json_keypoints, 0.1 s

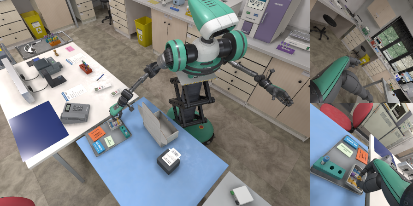R 144 -643 72, -9 -2 -100, 26 -96 0, 1, tips 16 36 124, 16 60 125, 7 45 63, -10 42 56, -22 41 51. L 406 420 223, 90 -44 -6, -43 -89 15, 96, tips 15 12 123, 21 -106 124, 4 -106 125, -13 -107 122, -28 -104 102. Base. Camera 922 -552 1070, -64 15 -75, 26 97 -2
{"right": {"points": [154.0, -639.8, 191.4, 140.7, -632.5, 71.9, 146.3, -652.8, 71.9], "thumb": [15.6, 36.1, 124.0], "index": [15.8, 59.6, 125.1], "middle": [6.9, 44.8, 63.0], "ring": [-9.9, 42.1, 56.2], "little": [-21.6, 41.4, 51.1]}, "left": {"points": [298.8, 472.7, 229.4, 381.8, 368.4, 231.5, 431.2, 471.9, 213.9], "thumb": [15.0, 11.9, 123.1], "index": [21.1, -105.6, 124.2], "middle": [3.9, -106.2, 125.3], "ring": [-12.6, -106.9, 121.5], "little": [-28.1, -104.4, 102.2]}, "base": [0.0, 0.0, 0.000]}

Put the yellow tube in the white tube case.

{"right": {"points": [153.6, -639.6, 178.0, 139.4, -633.0, 58.6, 144.5, -652.5, 58.6], "thumb": [16.3, 48.9, 119.8], "index": [17.8, 47.3, 121.1], "middle": [6.8, 44.8, 62.9], "ring": [-10.4, 41.7, 56.7], "little": [-20.9, 40.6, 51.8]}, "left": {"points": [298.8, 472.8, 229.2, 381.8, 368.5, 231.4, 431.1, 472.0, 213.7]}}
